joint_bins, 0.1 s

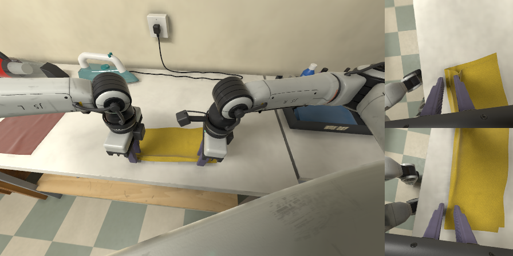R joints 75 46 -84 131 -104 83 15, 338 -115 30, 6 16 -98, 93 -36 0, 24. L joints 99 22 -108 106 -90 81 -28, 415 90 29, 5 13 -99, 93 -36 0, 24. Torso joints 366. Base. Head -17 52. Camera 142 -23 467, 58 -18 -79, -30 -95 0

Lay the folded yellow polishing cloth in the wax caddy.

132 126 133 132 135 132 137 95 133 133 131 133 133 132 128 128 128 128 128 128 128 128
